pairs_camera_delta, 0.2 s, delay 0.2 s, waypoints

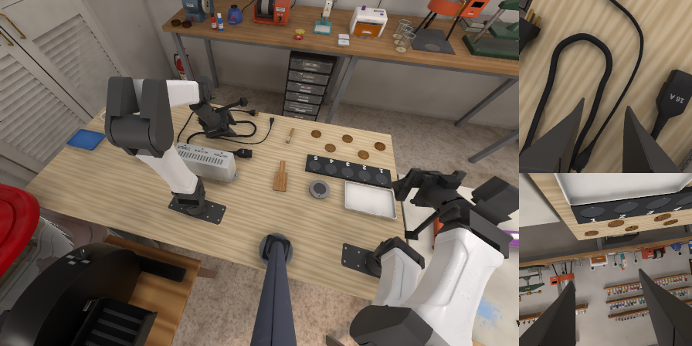R 443 39 560, 8 -53 84, -100 -6 6, 75. L -100 -178 757, 30 27 91, 10 94 -31, 48. Camera 629, 0 -51 -86

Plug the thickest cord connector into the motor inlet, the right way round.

L: position x=+12 y=+14 z=-8 rotation rx=-9.4 ry=-12.1 rz=+16.8
